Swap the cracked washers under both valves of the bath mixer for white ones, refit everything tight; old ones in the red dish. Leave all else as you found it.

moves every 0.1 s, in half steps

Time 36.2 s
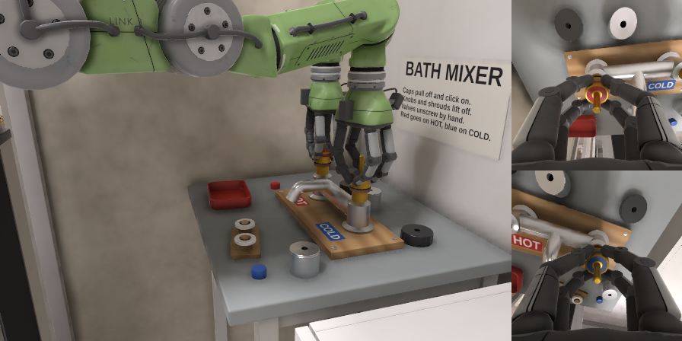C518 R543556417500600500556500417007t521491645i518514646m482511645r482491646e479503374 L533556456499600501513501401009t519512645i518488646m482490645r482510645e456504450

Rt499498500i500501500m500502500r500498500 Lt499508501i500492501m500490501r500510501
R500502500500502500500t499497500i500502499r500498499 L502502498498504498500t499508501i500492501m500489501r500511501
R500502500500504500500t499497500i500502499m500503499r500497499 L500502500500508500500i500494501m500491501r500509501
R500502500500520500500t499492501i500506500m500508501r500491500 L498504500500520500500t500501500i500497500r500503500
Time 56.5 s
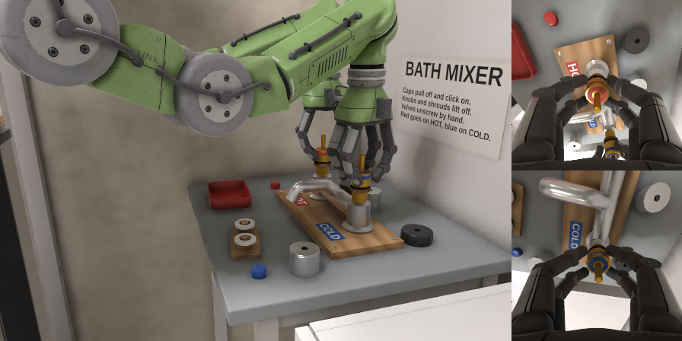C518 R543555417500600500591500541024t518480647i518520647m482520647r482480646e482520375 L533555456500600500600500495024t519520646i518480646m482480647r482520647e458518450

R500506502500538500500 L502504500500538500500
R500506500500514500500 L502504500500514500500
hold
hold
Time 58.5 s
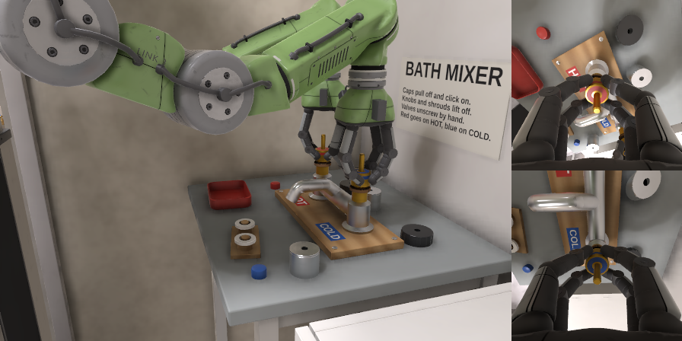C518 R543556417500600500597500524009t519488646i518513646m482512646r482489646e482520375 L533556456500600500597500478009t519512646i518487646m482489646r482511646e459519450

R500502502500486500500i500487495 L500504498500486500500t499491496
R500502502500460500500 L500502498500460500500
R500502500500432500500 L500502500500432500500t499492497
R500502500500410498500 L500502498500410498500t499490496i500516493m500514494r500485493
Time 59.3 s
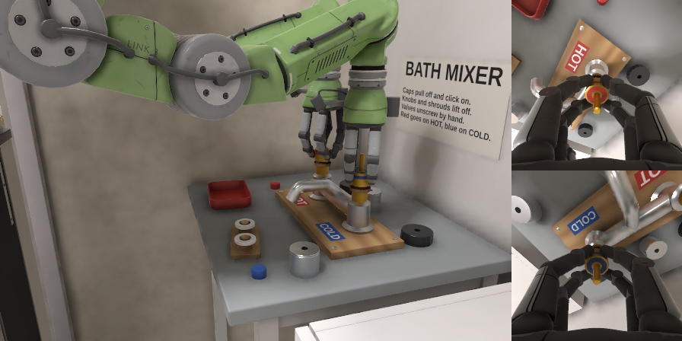C518 R543556417500600500519500598006t519490646i518512646m482511646r482489646e481515375 L533556456500600500562500579008t519512646i518488646m482490646r482510646e457513450

R498502500500392500500i500482492 L500502498500392500500t499487494i500519491m500518492r500482491
R498502500500392500500r500517492 L500502498500392500500
R498502500500392500500t499511495 L500502498500392500500m500517492
R498500500500392500500 L498502498498392500500
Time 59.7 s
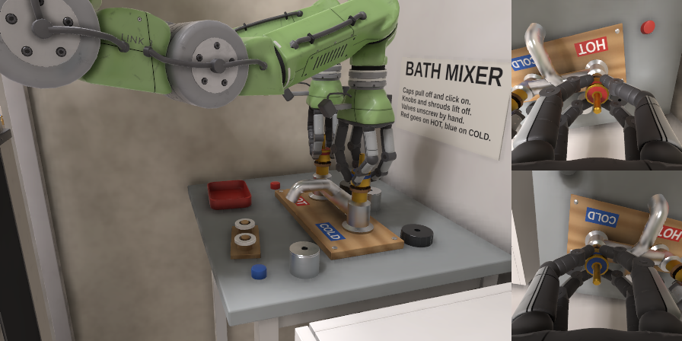C518 R543556417500600500444500583005t519490646i518511646m482511646r482489645e480512374 L533556456500600500488500599007t519511646i518488646m482490646r482510646e457508450

R498500500500392500500 L498502498498392500500
R500502500500392500500e504446501 L500502498500392500500e508476501
R500502500500392500500 L498502498500392500500
R498500500500392500500 L500502498500392500500e508482501
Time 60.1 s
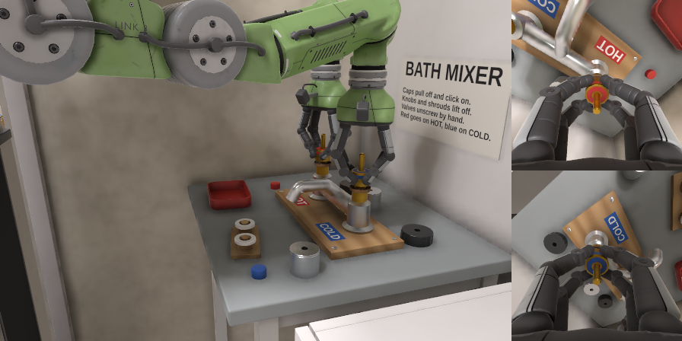C518 R543556417499600500402499519005t519490646i518511646m482511646r482489645e480506374 L533555456500600500421500561007t519511646i518488646m482490646r482510646e456506450

R498500500500392500500 L500502498500392500500
R500502500502392500500 L499502496500392500500e506480501
R500502500502392500500e506470501 L499502496500392500500e508482501
R498500500500392498500 L499502496500392500500
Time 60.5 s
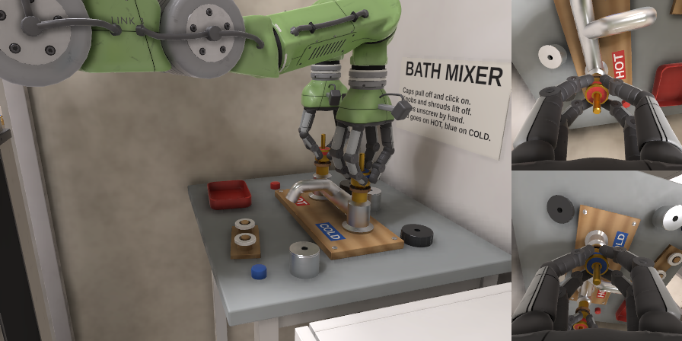C518 R543556417500600500417500444005t519490646i518511646m482511646r482489645e480504374 L533555456500600500401500487007t519511646i518488646m482490646r482510646e457507450

R500500500500392498500e505474503 L499502496500392500500e506474501
R500502500500392500500 L499502496500392498500e506482501
R500502500500392500500e507476505 L500502498500392498500e506482501
R500502500500392500500 L500502498500392500500
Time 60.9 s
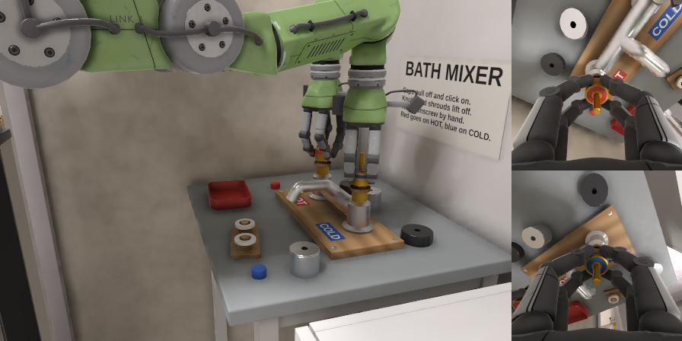C518 R543556417500600500482500402005t519490646i518511646m482511646r482489645e479502374 L533555456500600500440500420007t519511646i518488646m482490646r482510646e456507450

R500502500500392500500e507484503 L500502498500392500500e508476501
R500502500500392500500 L502502498500392500500e508480501
R500502500500400500500 L500502498500402500500e508484501
R500502500500418500500 L500502498500418500500
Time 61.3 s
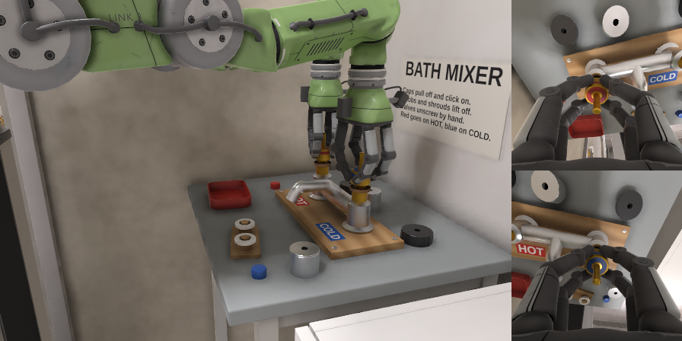C518 R543555417500600500553500415005t519490646i518511646m482511646r482489645e479501374 L533555456500600500509500400007t519511646i518488646m482490646r482510646e457506450

R500498500500444500500 L500500498500444500500
R500492500500474500500 L500494498500474500500
R498492500t499509496i500485493m500486493r500514494 L500492498t499491496i501516493m501515493r501485494
Rt499508497i500487495m500488495r500512495 Lt499493497i501513495m501512494r501488495
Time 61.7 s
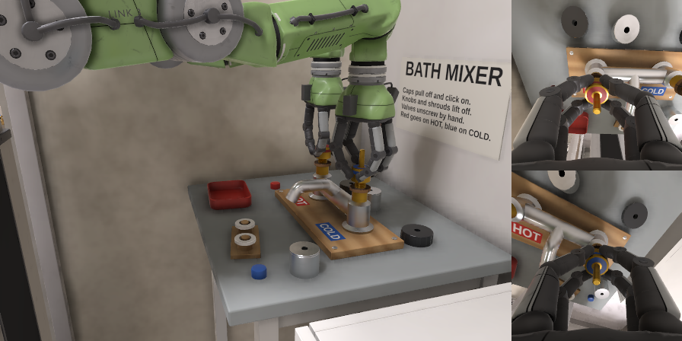C518 R543554417500600500567500426005t519490646i518511646m482511646r482489645e479499374 L533554455500600500527500404007t519511646i518488646m482490646r482510646e457505450

Rt499507497i500488495m500489495r500511495 L500500500i501513495r501488495
Lt499492497i501512495m501512495r501487495
Li501513495m501512495r501487495
hold
R500500498
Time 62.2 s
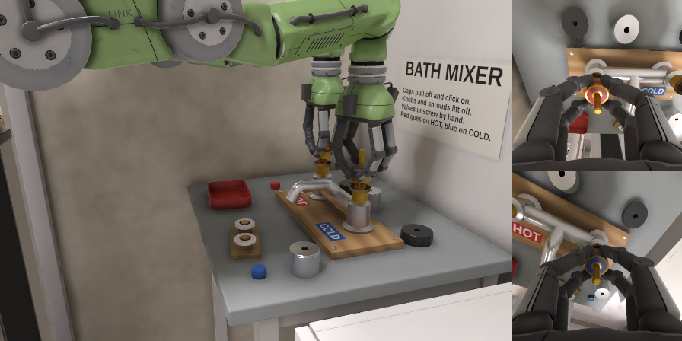C518 R543554417500600500567500426006t519489646i518511646m482511646r482489645e479499374 L533554456500600500526500404008t519512646i518488646m482490646r482511647e457505450

R500498498 L498500500
R498498498
hold
L500502498
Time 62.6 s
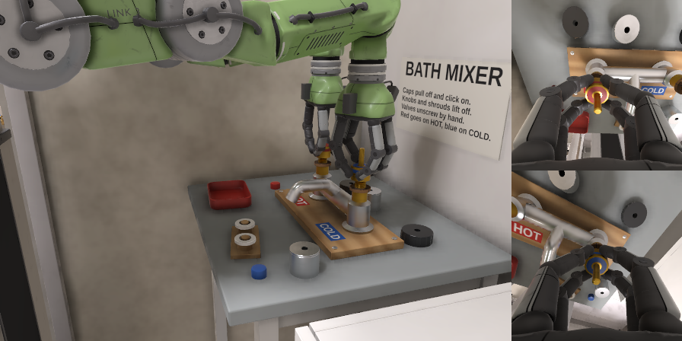C518 R543553417500600500567500426006t519489646i518511646m482511646r482489645e479499374 L533553456500600500526500404008t519512646i518488646m482490646r482511647e456505450

hold
L500500498
R500494500 L500492500
R498484500500502500500 L500484500500502500500
R491472497500524500500 L497482507500524500500t499490496i501515494m501514494r501485493
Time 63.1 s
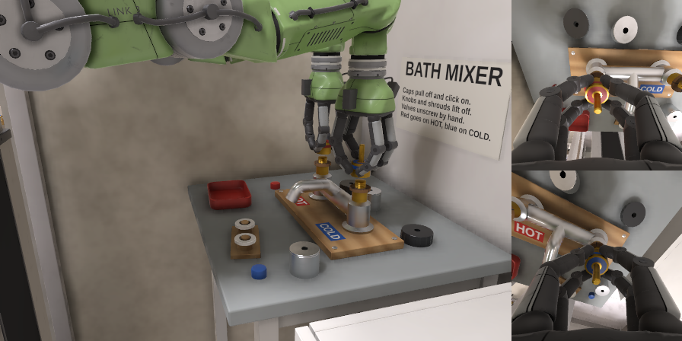C518 R543551417500600500565500424006t519489646i518511646m482511646r482489645e479498374 L533551456500600500524500403008t519512646i518488646m482490646r482510647e457504450

R483466494500552500500t499509496i500486494m500486494r500514494 L494486513500550500500t499489495i501517493m501516493r501483492
R477468493500572500500t499511495i500484493m500485493r500515493 L493494521500572500500t499488494i501518491m501518491r501481490
R475474494500582500500t499512494i500482492m500483492r500517492e498476500 L492502527500586500500i501518491m501517491r501482491e508508511
R475478494500588500500 L492508529498592500500i501518491m501517491r501482491
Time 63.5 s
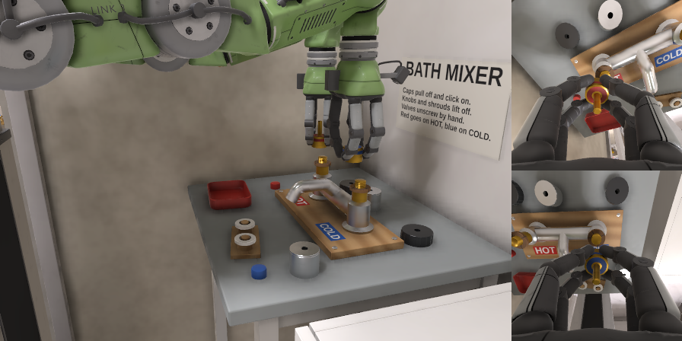C518 R538544416500600500517500401005t519490646i518511646m482511646r482489645e476498372 L532549461500600500470500405007t519511646i518489646m482490645r482510646e456507451

R473482494500588500500i500483492 L492512527500594500500i501518492m501517492r501482492
R473484492500588500500 L492514527500594500500
R473488492498588502500 L492516527500594500500
R473490492498588502500 L492518527500594500500
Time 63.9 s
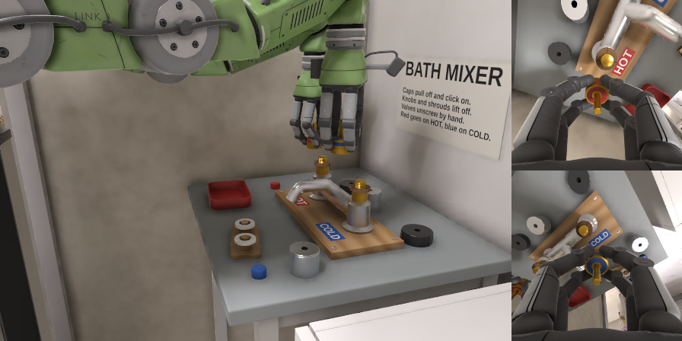C518 R533540414500600500454500411005t519490645i518511646m482511646r482489645e472502370 L530552467500600500416500445007t519511646i518489646m482490645r482510646e456512453

R473494494500588500500 L492520527500594500500
R475498494500588500500 L492522527500594500500
R475500494498586502500 L492524527500594500500
R475504494498586502500 L492528527500594500500
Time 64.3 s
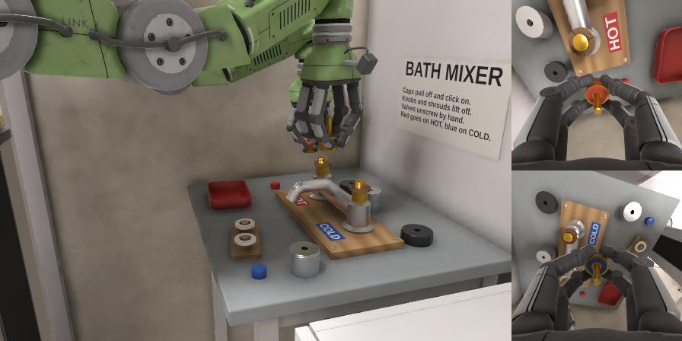C518 R527538413500600500410500456005t519490645i518511646m482511646r482489645e469506369 L528556473500600500401500511007t519511646i518489646m482490645r482510646e455518455

R475508494500588500500 L492530527500596500500
R475512494500588500500 L492536529500596500500
R473516492500588500500 L492540527500594500500i501518491m501517492r501482491
R473524494500588500500 L492550527500594500500i501518491m501517492r501482491
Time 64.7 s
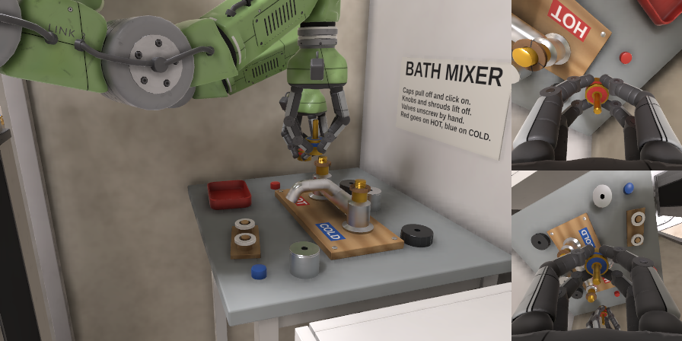C518 R522540411501600500402501520005t519490645i518511646m482511646r482489645e465511366 L526563479500600500431500572007t519511646i518489646m482490645r482510646e455524457

R475530494500588502500 L492560527500592500500i501518491m501517492r501482491
R475540494500588502500 L493572521502574500500i501518492m501517492r501482492
R475552494498588500500 L496578515502554500500i501518492m501517492r501482492
R475572494498586500500e482514489 L499564506500530500500i501518492m501517492r501482492e502500502
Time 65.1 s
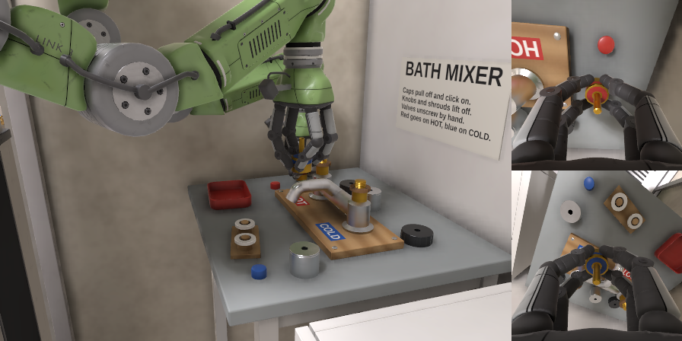C518 R516548410500600500433501575005t519490645i518511646m482511646r482489645e461518364 L525577483499600500473500596007t519511646i518489646m482490645r482510646e453532458

R477590493500580500500 L500540502i501518491m501517492r501482491
R479604493500566502500e480522485 L500518498i501518491m501517492r501482491e504486501
R485610496500548500500 Li501518491m501517492r501482491
R490606498500530500500 Li501518492m501517492r501482492
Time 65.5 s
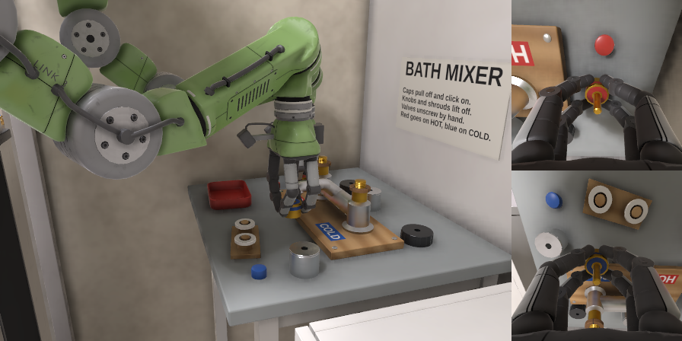C518 R512569409500600499471500596005t519490645i518511646m482511646r482489645e456528360 L525580483500600500474500597006t519511646i518489646m482490645r482510646e453532458

R494590499502516500500e491514493 Li501518492m501517492r501482492
R498564498 Li501518492m501517492r501482492
R500538498 Li501518491m501517492r501482491
R500518498 L500504500i501518491m501517492r501482491
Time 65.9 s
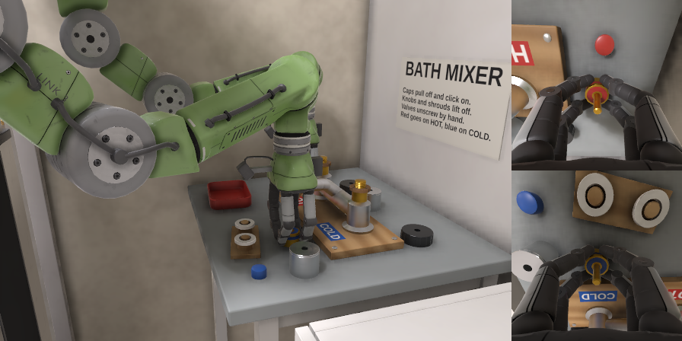C518 R512580409499600500475499597005t519490645i518511646m482511646r482489645e454533359 L525580483500600500474500597007t519511646i518489646m482490645r482510646e453532458

Li502518491m502517492r502482491
Li502518492m502517492r502482492
Li502518492m502517492r502482492
Li502518491m502517492r502482491
Li502518491m502517492r502482491
R500506500 L502506500i502518492m502517492r502482491
R500508500 Li502518492m502517492r502482491
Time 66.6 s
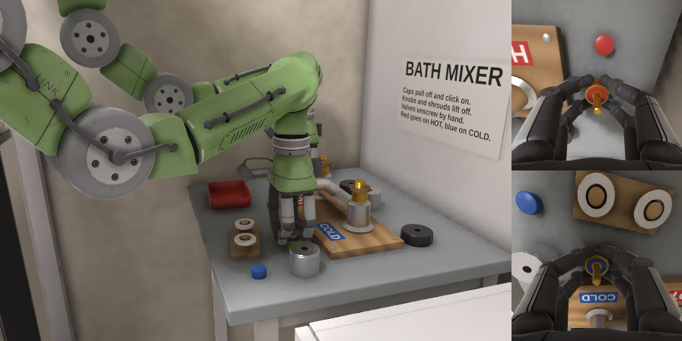C518 R512580409500600501475499597005t519490645i518511646m482511646r482489645e454533358 L525580483500600500474500597006t519511646i518489646m482490645r482510646e453532458

L502506498i502518491m502517492r502482491
Li502518491m502517492r502482491
Li502518491m502517492r502482491
Li502518492m502517492r502482492
Rt499506497i500490495m500490496r500509496 Lt499494497i501510496m501510496r501490496
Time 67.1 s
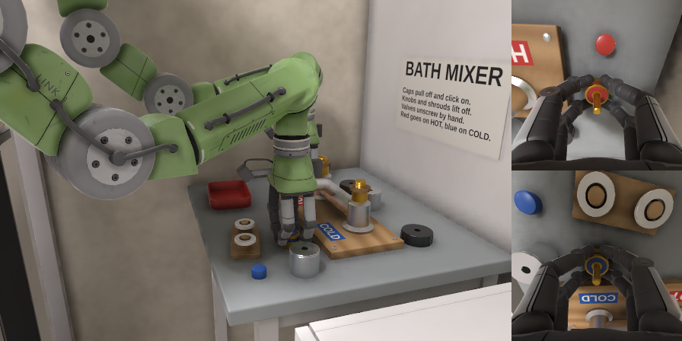C518 R512580409500600501475499597005t519490645i518511646m482511646r482489645e454533358 L525580483500600500474500597006t519511646i518489646m482490645r482510646e453532458

Rt500501500i500499500m500499500r500501500 Lt500499500i500501500m500501500r500499500
Rt500499500i500501500m500501500r500499500 Lt500501500i500499500m500499500r500501500
Rt500499500i500501500m500501500r500499500 Lt500501500i500499500m500499500r500501500
Rt500498500i500502500m500502500r500498500 Lt500502499i500499499m500498499r500501499
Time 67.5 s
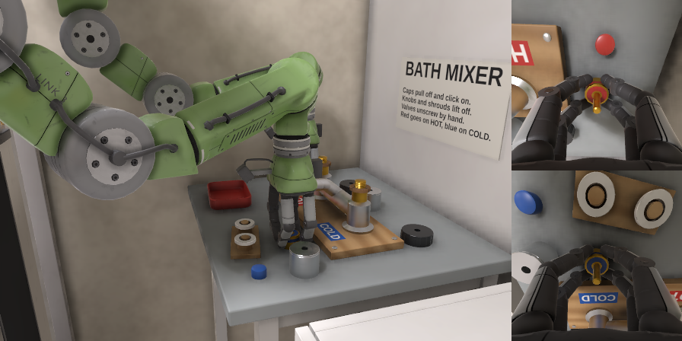C518 R512580409500600501475499597009t520488646i518513646m482513646r482487646e454533358 L525580483500600500474500597010t519513646i518486647m482488646r482512647e453532458

Rt500498500i500502500r500498500 Lt500503500i500498500m500498500r500502500
Rt499491500i500509500m500509500r500491500 Lt499509500i500492500m500491500r500510500
Rt499488500i500511500m500511500r500488500 Lt499512501i500489500m500487501r500513500
Rt499490500 Lt499508501
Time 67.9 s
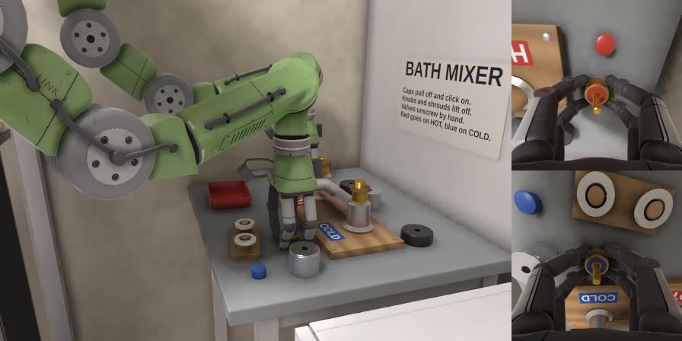C518 R512580409500600501475499597025t519480646i518520646m482520646r482480646e454533358 L525580483500600500474500597026t519521646i518480646m482481646r482520646e453532458

Rt499496500i500504500m500504500r500496500 Lt500502500i500496500m500495500r500504500
R498502498 L502502500t500499500m500499500
R498492498t500501500i500499500m500499500 L502494500i500501500m500501500
R500478500 L500482500
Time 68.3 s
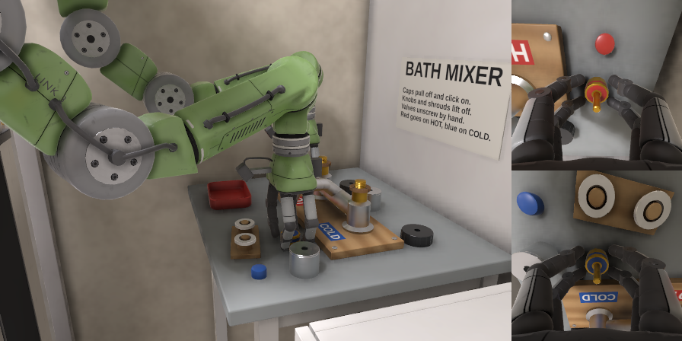C518 R512579409500600501475499597033t518476646i518524646m482524646r482475646e454533358 L525579483500600500474500597032t519523646i518476646m482476646r482524646e453532458

R500462500 L500470500
R500452500 L501452494500502500500e515472504
R500452500e509468509 L505430481e520462501
R490460498 L513420464500500500500
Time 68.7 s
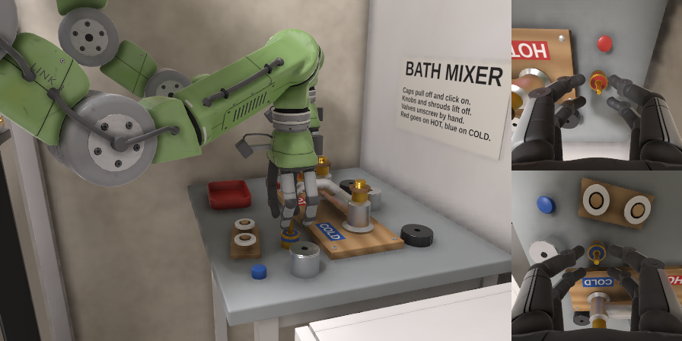C518 R512569409500600501475499597031t518476646i518523646m482523646r482476646e455530359 L525568482500600500475500597031t519523646i518476646m482476646r482524646e454529458

R471474492 L519426440
R445490486498500500500 L522440420
R422508481 L526458405
R418526480e453480456 L527484409
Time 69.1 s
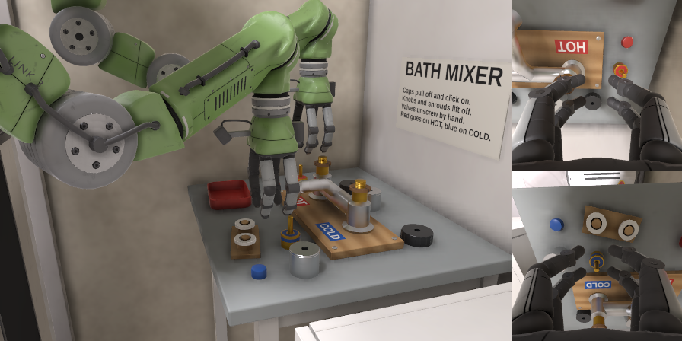C518 R502564406500600500475500597031t518476646i518523646m482523646r482476646e449529354 L530554466500600501475499597031t519523646i518476646m482476646r482524646e458522453

R435538483 L522514428
R460536492 L516536455
R484524498 L509544480
R496512501 L503538495
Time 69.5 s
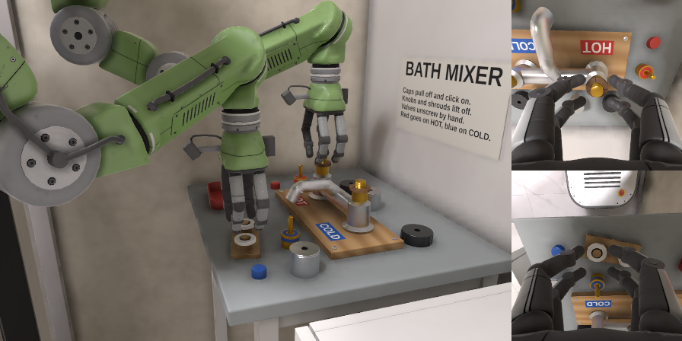C518 R493569404500600500475500597031t518476646i518523646m482523646r482476646e443531348 L533558456500600501475499597031t519523646i518476646m482476646r482524646e459522450

hold
L500510500
hold
hold
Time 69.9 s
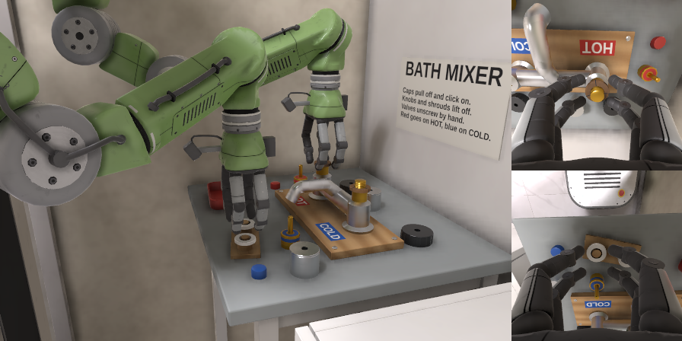C518 R492569404500600500475500597031t518476646i518523646m482523646r482476646e443531348 L533560456500600500475500597031t519523646i518476646m482476646r482524646e459523450

hold
hold
R498510500 L502508502
hold
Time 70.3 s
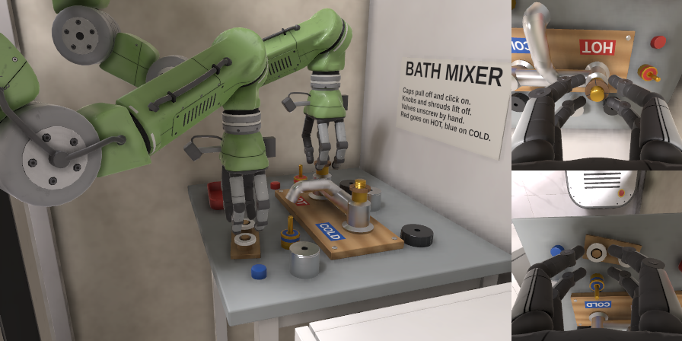C518 R493570404500600500475500597031t518476646i518523646m482523646r482476646e443531348 L533560456500600500475500597031t519523646i518476646m482476646r482524646e459523450

hold
hold
R498528500
R500544500
R500546500
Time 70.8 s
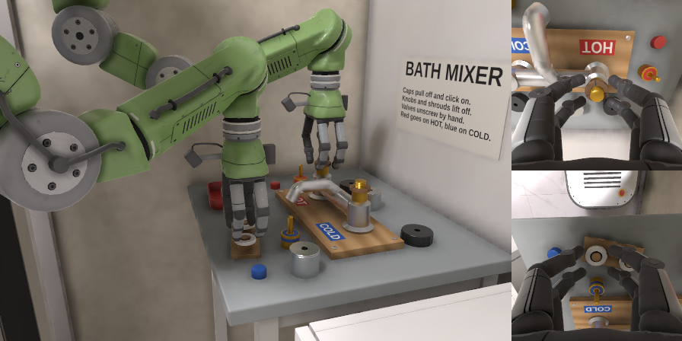C518 R493574404499600500475500597031t518476646i518523646m482523646r482476646e443532347 L533560456500600500475500597031t519523646i518476646m482476646r482524646e459523450

R500536500
R498522498
R498510498
hold
